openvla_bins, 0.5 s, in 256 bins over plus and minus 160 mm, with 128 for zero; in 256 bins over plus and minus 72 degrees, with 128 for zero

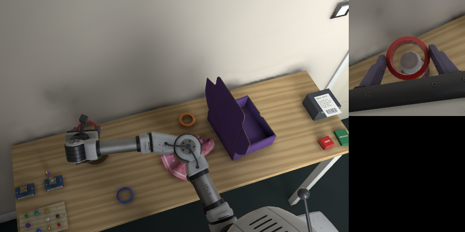R -339 53 1336, -9 -28 96, 100 -6 7, 80. Base. Camera 1359, 2 -55 -84

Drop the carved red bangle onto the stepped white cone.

128 143 152 128 128 128 155 128 128 128
